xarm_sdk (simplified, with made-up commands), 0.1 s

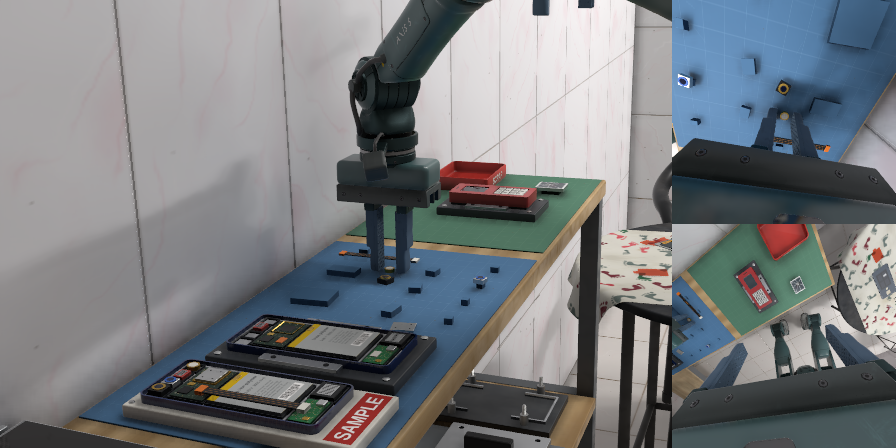R 416 30 282, 0 0 -100, 0 -100 0, 110. L 438 387 14, 0 1 -100, 96 29 0, 21. Camera -260 1240 382, 65 -71 -28, -75 -66 -4
right.set_servo_cartesian([415.5, 29.7, 281.9, -180.0, 0.0, 0.0])
right.set_gripper_position(850)
left.set_servo_cartesian([437.8, 386.6, 13.7, 179.8, -0.4, 106.7])
left.set_gripper_position(162)

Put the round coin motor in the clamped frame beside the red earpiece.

right.set_servo_cartesian([415.4, 29.7, 281.9, -180.0, 0.0, 0.0])
left.set_servo_cartesian([437.8, 386.5, 14.0, 179.8, -0.3, 106.7])
left.set_gripper_position(70)
